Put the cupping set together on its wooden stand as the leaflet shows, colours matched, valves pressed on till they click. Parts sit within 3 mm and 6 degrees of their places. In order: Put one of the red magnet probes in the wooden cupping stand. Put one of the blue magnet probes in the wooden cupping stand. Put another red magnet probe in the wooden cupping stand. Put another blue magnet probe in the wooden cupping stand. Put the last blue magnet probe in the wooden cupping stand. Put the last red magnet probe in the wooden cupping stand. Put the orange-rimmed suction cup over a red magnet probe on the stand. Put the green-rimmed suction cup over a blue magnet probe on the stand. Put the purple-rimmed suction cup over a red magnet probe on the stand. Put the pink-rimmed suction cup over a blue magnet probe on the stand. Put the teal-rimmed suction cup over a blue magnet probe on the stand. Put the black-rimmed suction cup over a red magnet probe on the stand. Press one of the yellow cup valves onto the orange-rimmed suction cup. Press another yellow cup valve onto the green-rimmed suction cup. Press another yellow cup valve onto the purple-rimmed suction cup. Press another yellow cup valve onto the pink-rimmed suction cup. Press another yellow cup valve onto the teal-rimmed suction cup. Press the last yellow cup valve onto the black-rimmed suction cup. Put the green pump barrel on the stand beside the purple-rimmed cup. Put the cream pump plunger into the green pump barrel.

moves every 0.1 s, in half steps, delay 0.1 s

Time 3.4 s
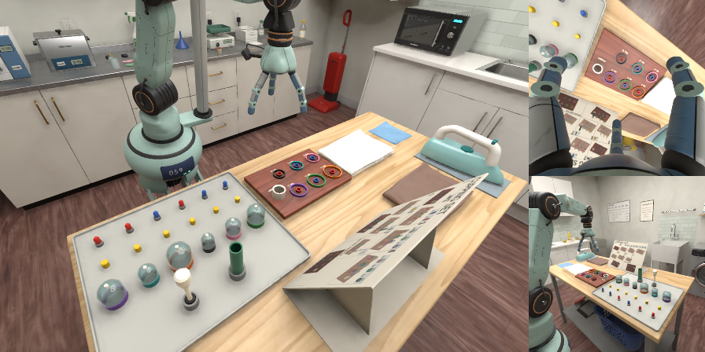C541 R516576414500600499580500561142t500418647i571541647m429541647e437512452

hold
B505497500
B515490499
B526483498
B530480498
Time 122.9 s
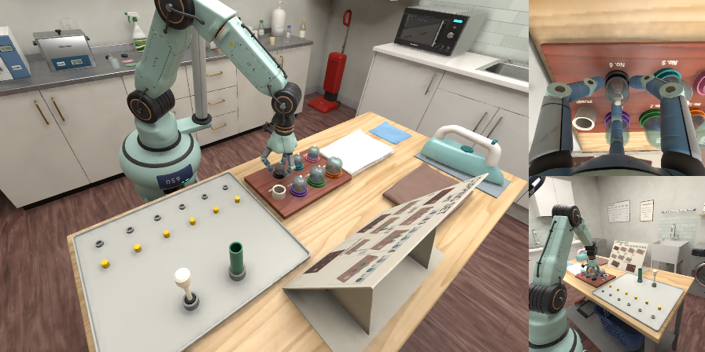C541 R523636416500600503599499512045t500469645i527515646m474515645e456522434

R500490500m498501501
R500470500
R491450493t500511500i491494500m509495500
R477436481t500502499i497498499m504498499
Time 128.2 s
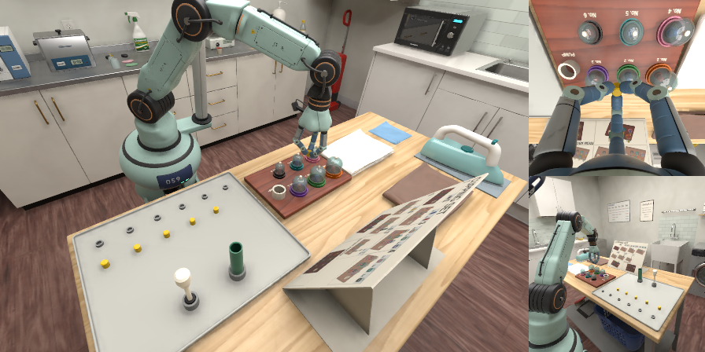C541 R547613410499600500599501512009t500487645i511506644m489506644e467529434

R590510537
R582516534
R560522525
R534526513
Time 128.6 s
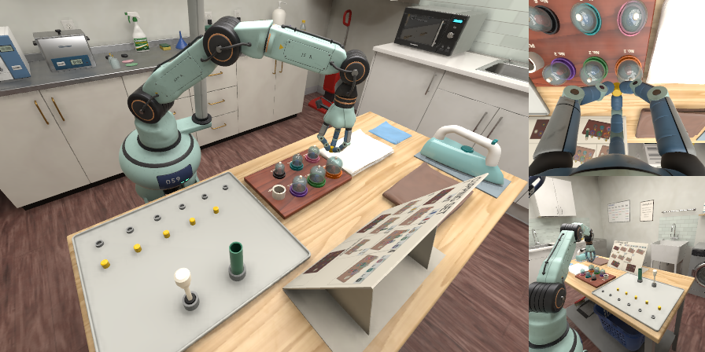C541 R567615419499600500599501512009t500487645i511506645m489506644e483545437

R513516504
R504506501
hold
hold
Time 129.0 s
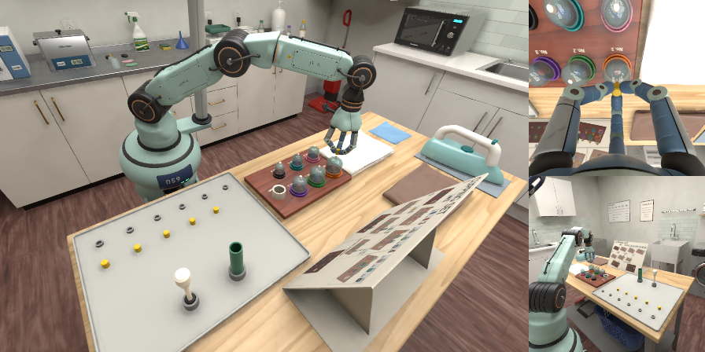C541 R572619420500600500599500512009t500487645i511506645m489506644e487551438

R500510498504500501500
R499520496508500503500
R501522496508500501500t500519488i479488486
R502518500
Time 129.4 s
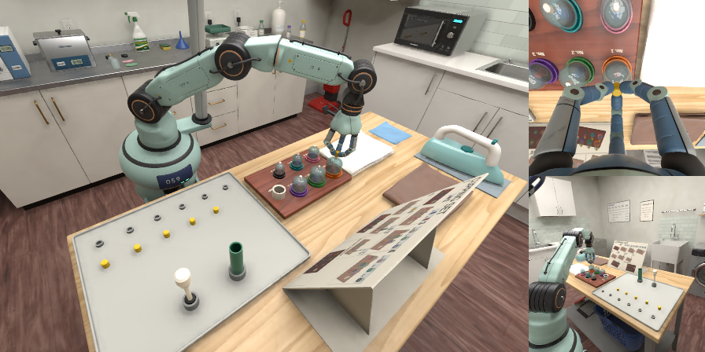C541 R572622420499600504599501512009t500487645i511506645m489506644e487553437

R500514502
R500516500
R500516500
R500516500
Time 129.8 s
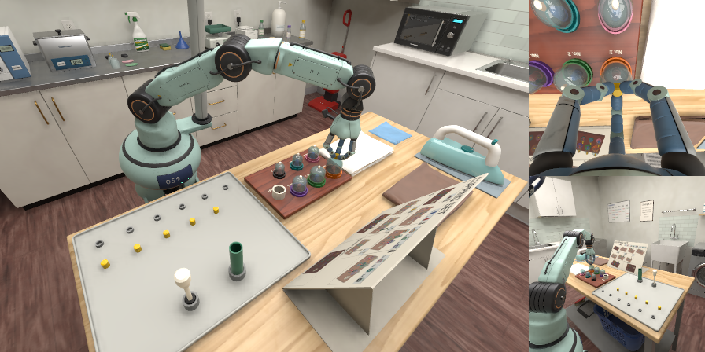C541 R572624420499600505599500512009t500488644i512507645m489506644e488553436

hold
hold
R500506500
R500500500
hold
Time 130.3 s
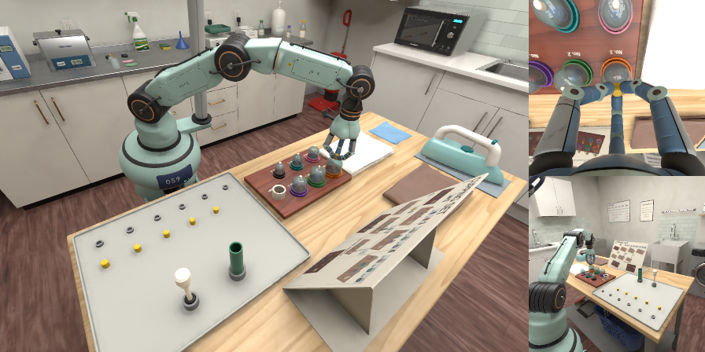C541 R572624420500600505599500512009t500488644i512507645m490506644e487553436

R500500500
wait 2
Rt500510495i488494494m512492492
Rt500501500i499500500m501500500
Rt500498500i502501500m498501500
Rt500496500i503502500m497502500
Rt500492500i508504500m493504500
Rt500490501i509505501m490505502
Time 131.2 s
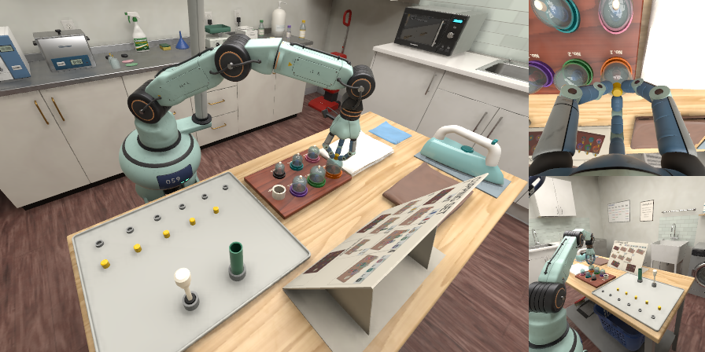C541 R572624420499600505599500512016t500484645i514508645m487508644e488553436

Ri507504501m492504502
Rt500496501
R500490500
R498472498t500499501
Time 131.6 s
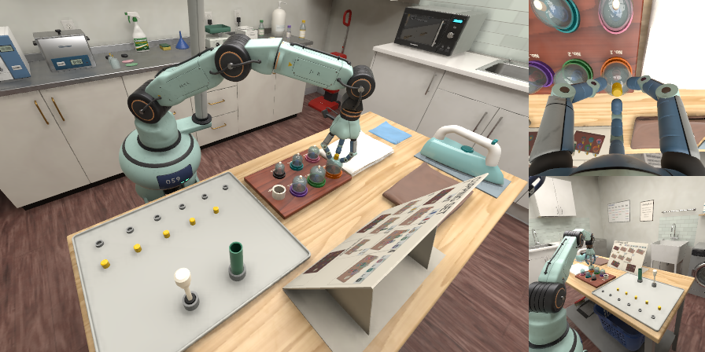C541 R571624420499600505599500512034t500475646i522512646m478513646e488553436

R478458489t500501500i498499500m502499500
R448458473t500508497i488494495m511494495
R423466461498500500500t500503499i496498499m503498499
R412478454t500510496i488493494m512493494
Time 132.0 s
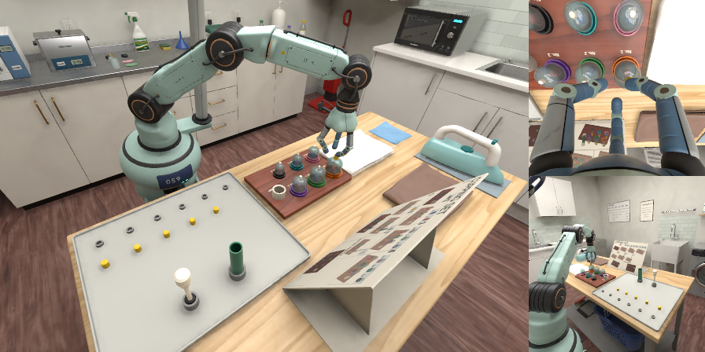C541 R564616416500600504599500512023t500479645i516510644m483510644e482546435

R408490455t500500501i500500501m500500501
R406498453t500508498i490494496m510494496
R406498453t500498501i502501502m498501502
R408498453498500502500t500495503i508504504m493504504
